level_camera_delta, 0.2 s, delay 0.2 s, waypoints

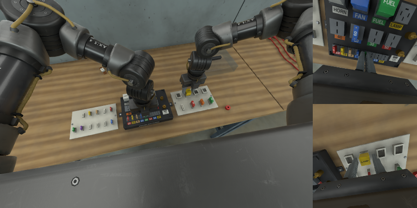R 173 559 389, 0 100 0, 97 0 22, 42. L -53 543 243, 0 100 0, 98 0 22, 4. Base. Camera 603, 0 88 48, 100 0 0

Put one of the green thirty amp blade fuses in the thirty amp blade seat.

R500502500499501500460 L500499500500500500509 B500500501
